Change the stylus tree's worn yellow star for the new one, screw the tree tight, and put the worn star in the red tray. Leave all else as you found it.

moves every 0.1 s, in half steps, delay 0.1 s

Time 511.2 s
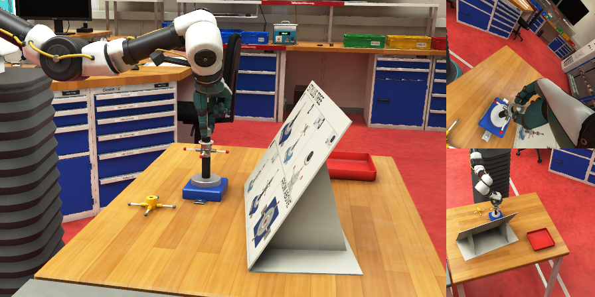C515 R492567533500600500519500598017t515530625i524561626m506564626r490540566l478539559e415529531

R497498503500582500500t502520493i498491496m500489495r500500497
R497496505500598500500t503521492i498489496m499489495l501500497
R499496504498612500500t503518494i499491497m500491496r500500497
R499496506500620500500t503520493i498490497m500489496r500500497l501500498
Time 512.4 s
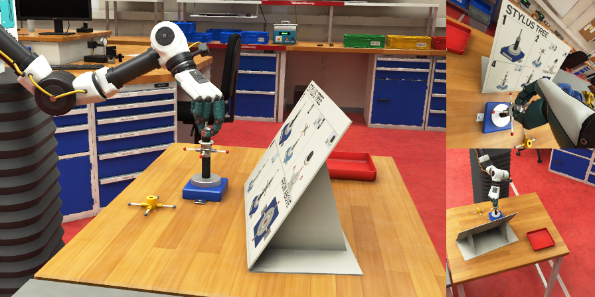C515 R493567534499600501556501417013t516533624i523560625m505562625r490541557l478541552e403549561

R500496500498622500500
R498494500498608500500t501523491r500501499
R498494500500588500500
R498496500500576500500
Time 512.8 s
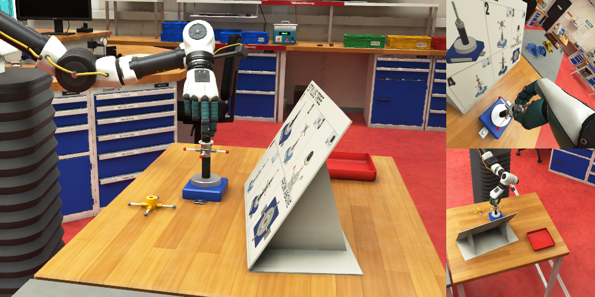C515 R493567534499600500498500400013t516533624i523560625m505562625r490542556l478541551e414533563

R496494501500564500500t501522491r500501499l500501500
R496494501500540500500t500515495i499493498m500491496
hold
Rt501517494i499492497m500490495
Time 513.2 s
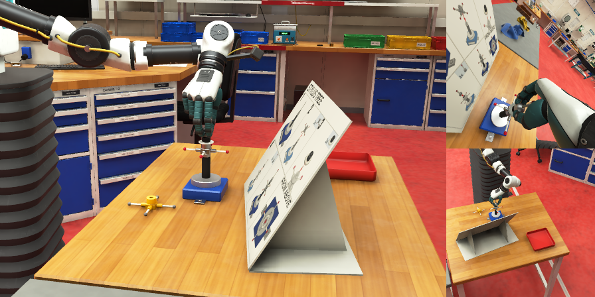C515 R493567534499600500468500405013t515533624i523560625m505562625r490543555l478542551e421522562

Rt501515495i499493498m500491496
Rt501514496i499494498
R497494503500498500500t500506498i499497499m500496498
R497496503500494500500t500499500i500501500m500501500
R497496505500474500500t500498500i500503500m500503500
R497496505500450500500t500496500i500504500m500504500
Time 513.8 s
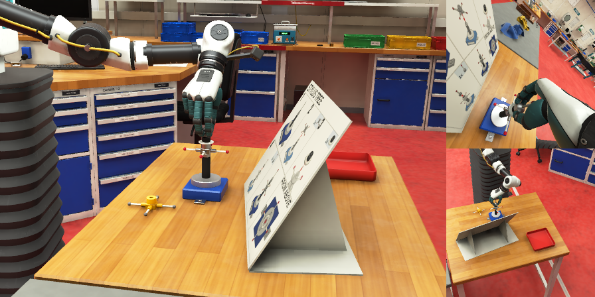C515 R493567534499600500471500404016t515531624i524561625m505564625r490543555l478542551e419524562

R495496503500432498500i500503500m500503500
R495496503500418498500i500502500m500502500
R495498503500402500500r500500501
R497498503500388500500t500499500i500502500r500499502l500499501
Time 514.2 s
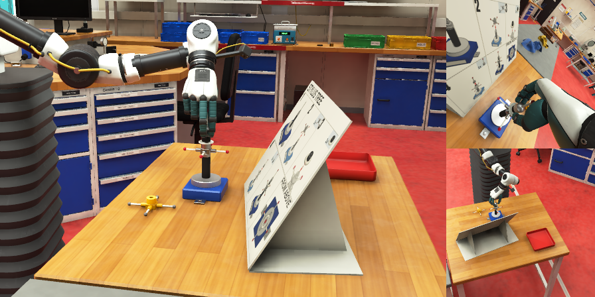C515 R493567534499600501526501403024t515528624i524565625m505567625r490543556l478542551e409541563

R496498501500378500500m501500500r500498506l500499504
R494496499500376498500t500499500r500499504l500498504
R494496501500376498500i500501500r500499506l501498506
R494496501500376498500r500499505
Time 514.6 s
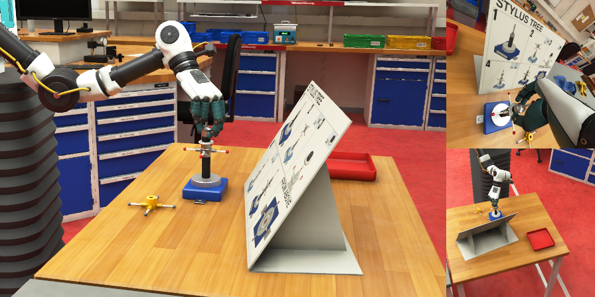C515 R492567534499600500583501444025t515527624i524567625m506568625r490541561l478540555e399552556

R496496501500374500500r500499505l501499504
R496496501500374500500r500500502
R498494500502374500500r500500501
R496494501502374500500
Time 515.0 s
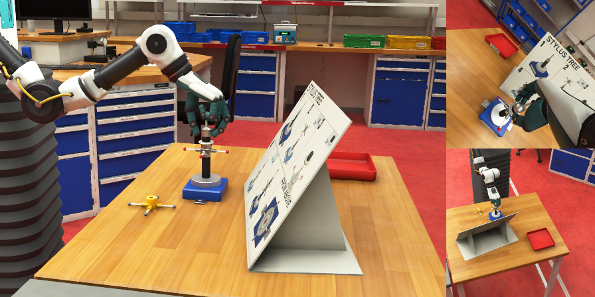C515 R492567534500600498595501532026t515527624i524567625m506568625r490540566l479539559e399552539

R498494499502372501500
R498494499502380501500
R498494499502398501500
R496496501502416501500
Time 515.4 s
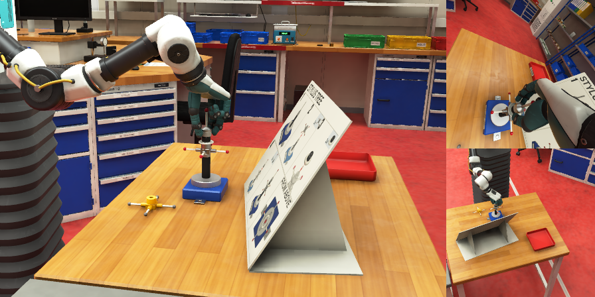C515 R492567533500600499544501590026t515527624i524567625m506568625r490540566l479539559e410538530

R496494501502428500500
R496494501502452500500
hold
hold
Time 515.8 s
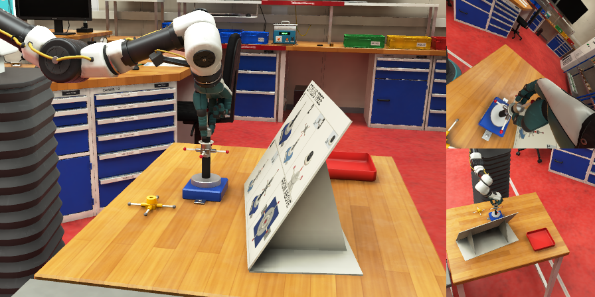C515 R492567533500600500511500599026t515527624i524567625m506568625r490540566l479539559e417526531

R497494503
R497494503500500500500
Rt500504500i500496500m500495500
hold
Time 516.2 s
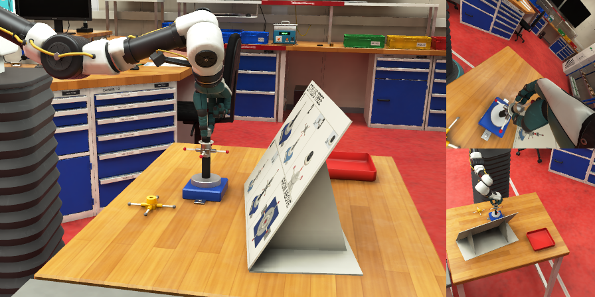C515 R492567533500600500511500599024t515527624i524566625m506567625r490540566l479539559e417526532

R499496502498504500500i500496500m500495500
R497496503498510500500t500503500i500496500m500500499
R497498503500530500500i500499500m500498499
R496498501500556500500t501509498i499497499m500495498r500500498l500501498
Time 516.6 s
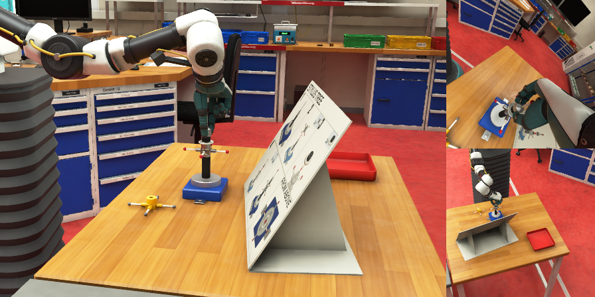C515 R492567533500600500516500599018t515530624i524562625m506564625r490540566l479539559e415529531

R497498503500578500500t502514496i499495498m499492498r500500497l501500497
R495498503500596500500t503516494i499493497m499491497l501500497
R497498505500612498500t503518493i499492497m499490496r500500497l501500498
R498496507500620498500t503520493i498490497m500489496r500500497l500500498
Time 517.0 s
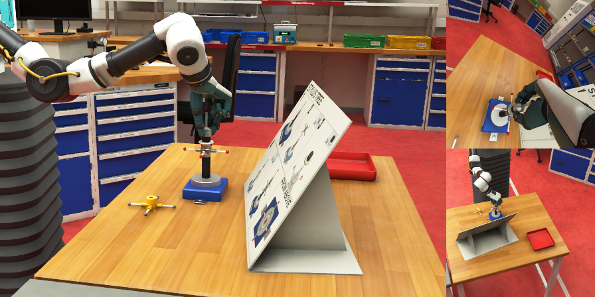C515 R491567533500600500564500577015t515533624i524562625m506563625r491540563l479539556e404545531

R499496506500624500500t503522492i498489497m500488495l500500498
R499496506500624500500r500500497l500500498
R501496504498626500500t503522491i499490496l500501498
R501496504498624500500r500501497l500501498
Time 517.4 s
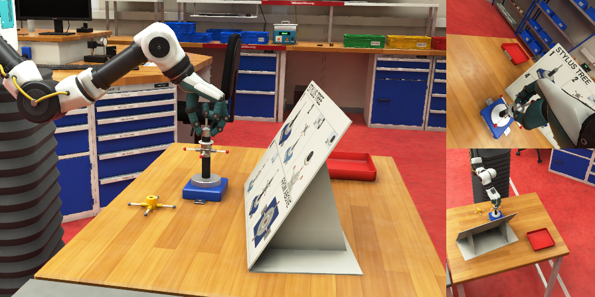C515 R492567534500600501600500496014t515533623i523561625m506563625r491540559l479540554e398554546

R501496504499624502500
R501496504499624502500
R501496504499624502500r499501499l500501499
R500496502496624501500
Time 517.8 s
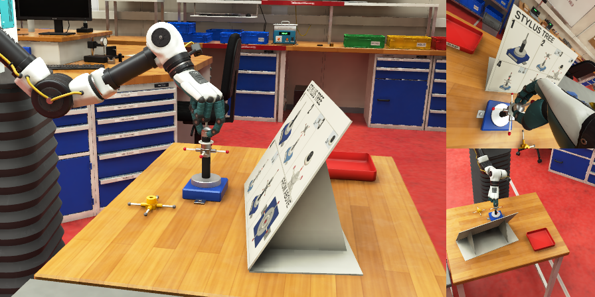C515 R492567534500600501565501424014t515533623i524561624m506563625r490541557l479541552e402549561

R500496502496620501500
R500496502499608502500i498491497r500501499l500501499
R500496500500592502500
R498496500500580502500
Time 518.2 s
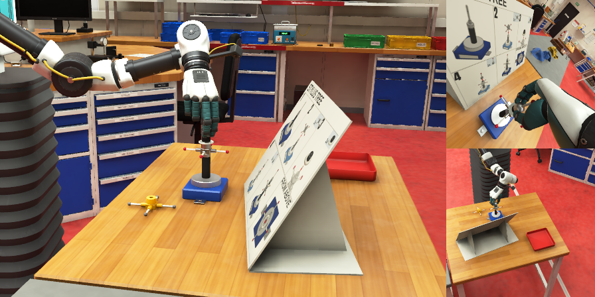C515 R493567534500600500506500400014t514533623i524561624m506563625r490542556l478542551e414534563

R498494500500566500500
R498494500500542500500
Rt503517494i499493498m499490496r500501499
R497494503t503516495i499494498
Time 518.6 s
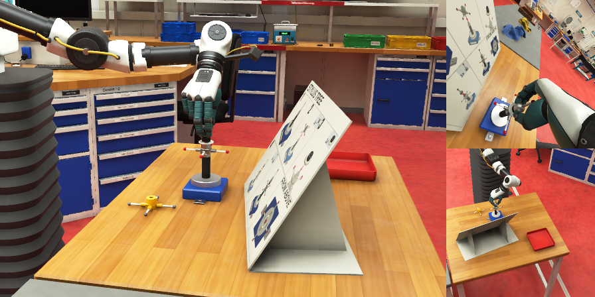C515 R493567534500600500468500405014t514533623i524561624m506563625r490542556l478542551e420522562

Rt503514495i499495498m500491496
Rt502513496m500492497
R497496503500498500500t501506498i500498499m500496498
R497496503500494500500t499500500i500501500m499500500
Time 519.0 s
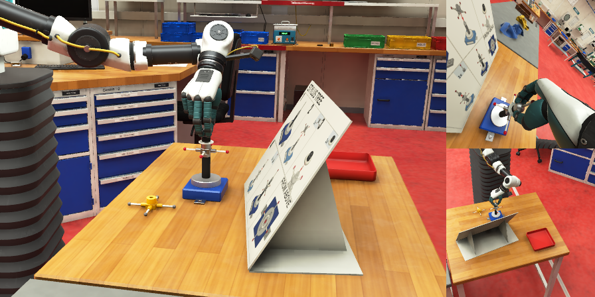C515 R493567534500600500469500405015t515532623i524561624m506563625r490543555l478542551e420523562

R499496502500474500500t500498500i500502500m500503500
R499496504500450500500t500497500i500503500m500504500
R495496503500432500500
R495496503500418500500i500502500
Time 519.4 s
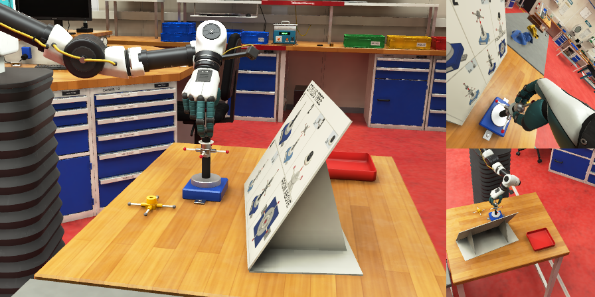C515 R493567534499600501502501400022t515529624i524565624m506567625r490543555l478542551e415533563

R494498501500402500500i500501500
R495498503500386500500t500498500r500498503l500498503
R494498501500380498500t500498501i500501501r500498506
R496496501500376498500r500499504l501498506
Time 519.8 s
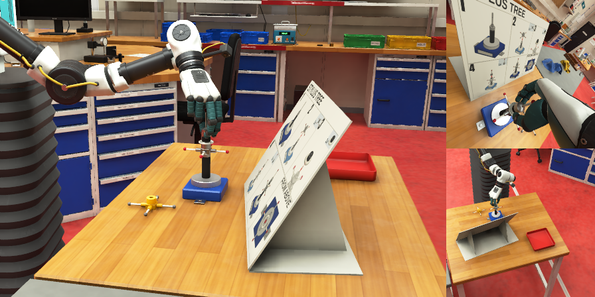C515 R492567534499600501562501421024t515528624i524566625m506567625r490541558l478540553e403548561

R496496501500374498500i500501500r500499502l500500504
R496494501500374498500i500501500r500499505l500500502
R496496501500374500500l500500502
R496496501500376500500
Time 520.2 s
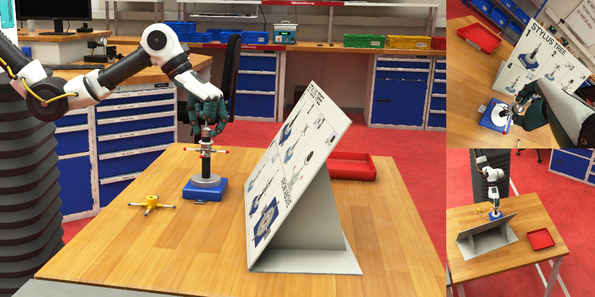C515 R492567534499600499600501492025t514527624i524567625m506567625r490540564l478540557e398554548

R496496501500374500500r500500502
R496494499502374500500l500500501
R498496499502374501500
R498494499502380501500l501500501
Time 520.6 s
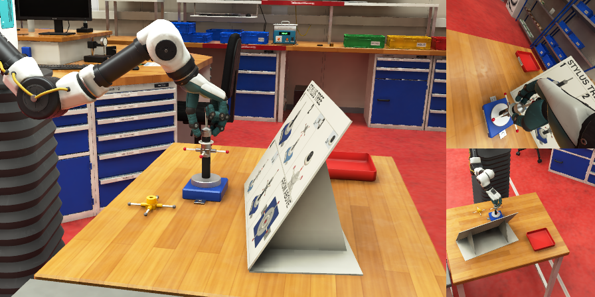C515 R491567534500600498573501568026t514527624i524567625m506567625r490540566l478540558e403546532

R498494500502396501500l501499501
R498494500502410501500
R498494500502426500500
R496494501502454500500
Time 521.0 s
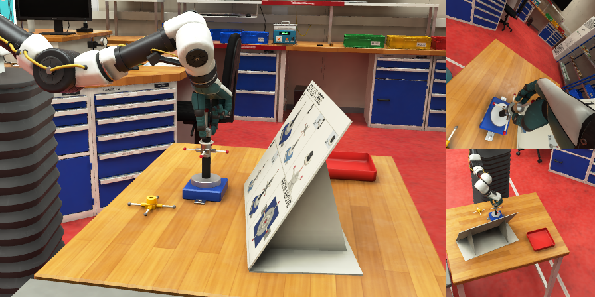C515 R492567533501600500515500599026t514527624i524567625m506567625r490540566l479539559e415529531

hold
R494496501500496500500
hold
hold
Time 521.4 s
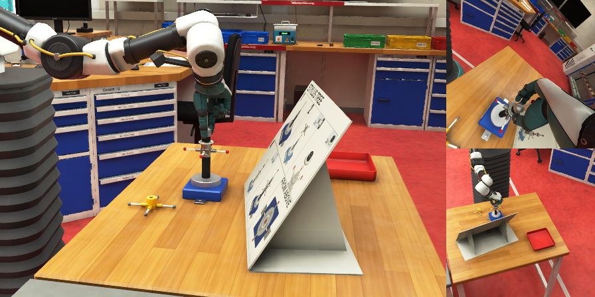C515 R491567533501600500511500599026t514527624i524567625m506567625r490540566l479539559e417526532

Rt500502500i500499500m500499500
R499496502498502500500t500505500i500495500m500496500
R497496503498504500500
R497496503500508500500t500505500i500495500m500495500
R497496503500516500500t501500500i500496500m500495500
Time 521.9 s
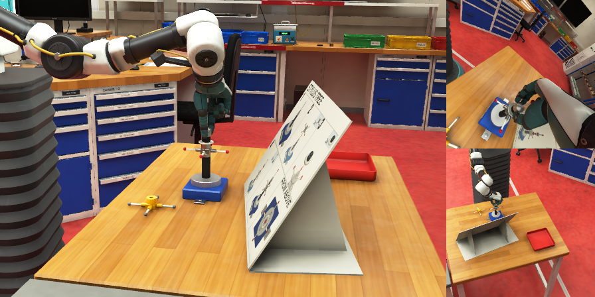C515 R492567533500600500513500599018t514530625i524563625m506564625r490540566l479539559e417527532

R497498503500542500500t502510497i499496499m500496499r500501499l500500499
R497498503500568500500t503520493i498492497m500492496r500500497l500500498
R497498503500588500500t503528489i498489495m500489494l501500497
R497496505500604500500r500500497
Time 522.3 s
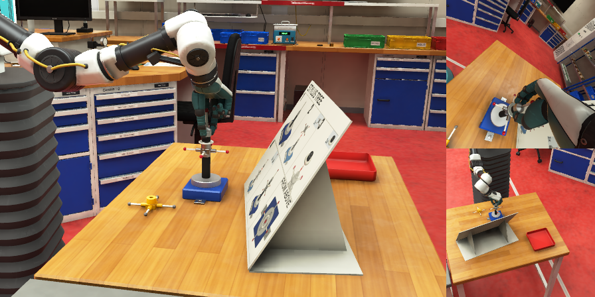C515 R491567533500600499550501587014t515533624i524561625m506563625r491540564l479539557e408539530

R498496507500614498500i498488496m499487494r500500497l501501497
R499496506500622498500t504525490r500500497
R499496506500624500500r500500497l500500498
R501496504500626500500r500500497l500500498
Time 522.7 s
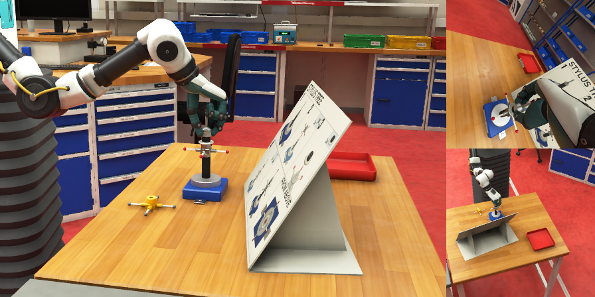C515 R491567534500600500596500527014t514533624i524560625m506563625r491540560l479540554e399552539

R501496504498624500500
R501496504498624500500
R501496504498626500500t505525490r499501498l500501498
R500496502499624502500
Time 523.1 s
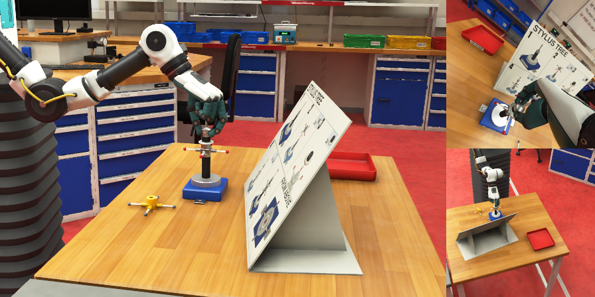C515 R492567534500600501590500456013t514533624i524560625m506563625r491540558l479540553e399552557

R500496502499624502500
R500496502499622502500
R500496502498616500500r500502499l500501500
R500496500498600500500
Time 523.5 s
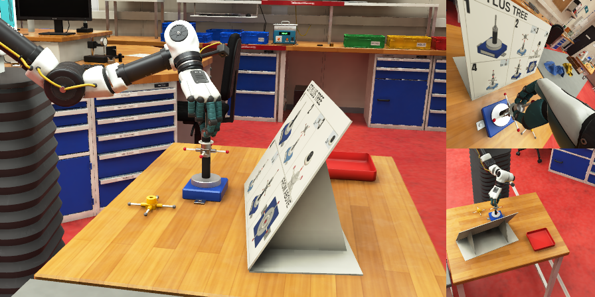C515 R492567534500600501531501405013t514533624i524560625m506563625r490541557l479541551e410540563

R498496500498584500500
R498496500500572502500
R498494500500556500500
R496494501500530500500t503517495i499493498m500490496r500501499l500500499
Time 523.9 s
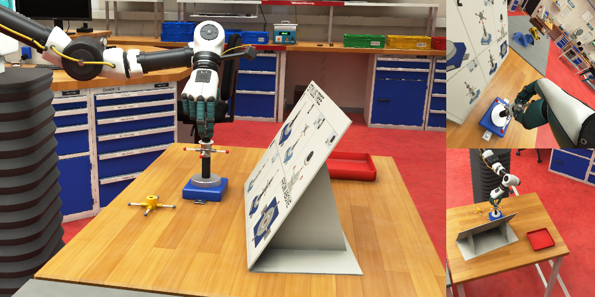C515 R493567534499600500472500404013t514533624i524560625m506563625r490542556l478542551e420524563

hold
Rt503517494
hold
hold
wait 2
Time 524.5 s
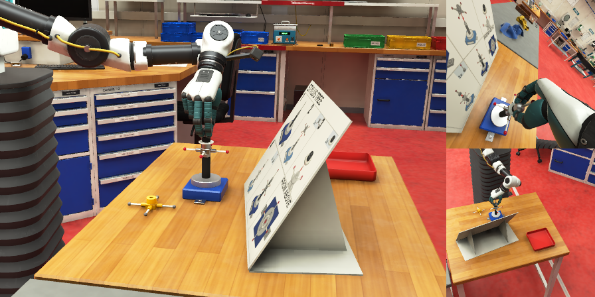C515 R493567534500600500469500405014t515533624i524561625m507563625r490543555l478542550e420522562

hold
R497494503500498500500t502512496i499495498m499493497
R497494503500490500500t501504499i500498499m500498499
R497496503502466500500t500499500i500501500m500501500
R497496505502442500500t500497500i500503500m500503500
R495496503500426500500t500496500i500504500m500504500
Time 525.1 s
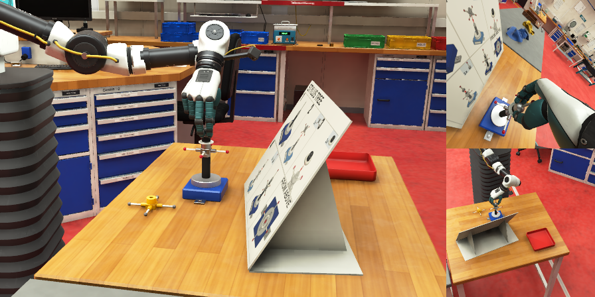C515 R493567534500600501488501401018t515531624i524563625m506565625r490543555l478542550e416531563

R495496503498410500500
R495498503498396500500i500502500m500502500
R495498503500384500500t500498500i500502500m500499500r500499502l500500503
R494496501500378498500i499502500m500499500r500498506l500499503
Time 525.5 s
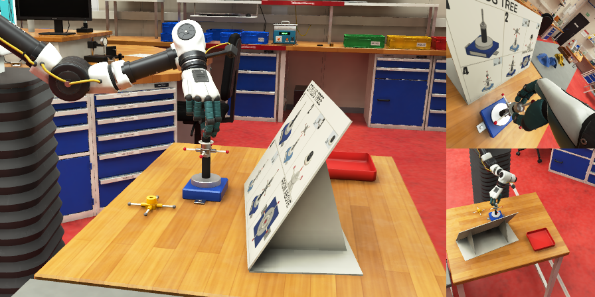C515 R492567534499600500560501420024t515528624i524566625m506567625r490542556l478541552e405546562

R496496499500376498500r500498504l501498506
R496496501500376498500r500499507l501499503
R496496501500374500500
R496496501500374500500r500499504l500500502
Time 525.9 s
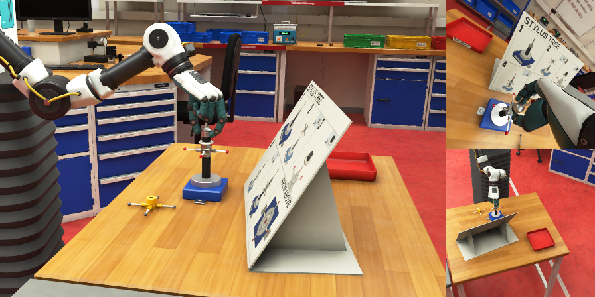C515 R492567534499600499598500480026t515527624i524567625m506567625r490541563l478540556e398554551

R496496501502374500500r500500502
R496494501502374500500
R496494499502374501500r500500501l500500502
R498496499502374501500
